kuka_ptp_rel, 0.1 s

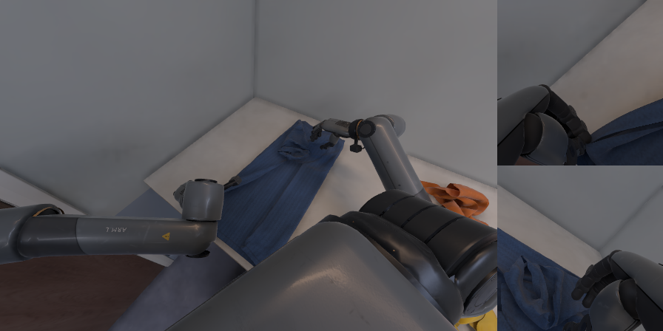R joints -31 35 42 126 69 -64 -21, 385 -527 886, 26 2 -97, 96 9 26, 29, tips 17 24 123, 26 69 125, 6 70 125, -15 69 121. L joints 80 35 -96 134 43 -102 136, 394 -31 862, 0 0 -100, -96 -30 0, 0, tips 14 -49 120, 24 -54 124, 6 -57 126, -13 -49 121. Torso joints 601. Base. Head -31 52. Camera 115 -39 1349, 53 -32 -78, -52 -85 0

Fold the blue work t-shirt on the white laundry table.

R: GRIP(28.9)
L: PTP_REL {A1 -0.31, A2 -0.73, A3 -0.44, A4 0.02, A5 -0.36, A6 -0.40, A7 0.72}
